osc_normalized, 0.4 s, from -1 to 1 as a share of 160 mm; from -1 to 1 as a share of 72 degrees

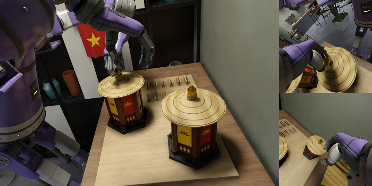R 464 -219 374, 0 0 -100, 98 18 0, 34, tips 15 22 124, 21 72 125, 4 71 125, -12 72 122. L 381 10 254, 2 1 -100, 42 91 1, 30, tips 15 -24 124, 24 -70 126, 7 -70 125, -10 -41 63. Base. Camera 510 -646 564, -8 84 -54, 99 0 -15

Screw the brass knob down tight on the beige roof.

[0.000, 0.000, 0.000, 0.000, 0.000, 0.000, 0.28, 0.000, 0.000, 0.000, 0.000, 0.000, 0.000, 0.000, 0.000, 0.000, 0.000, 0.000, 0.000, -0.004, 0.001, -0.002, 0.004, -0.004, 0.563, 0.38, 0.000, 0.000, 0.000, 0.000, 0.004, -0.006, 0.000, 0.000, 0.000, 0.000, 0.000, 0.000, 0.000, 0.000, 0.000]
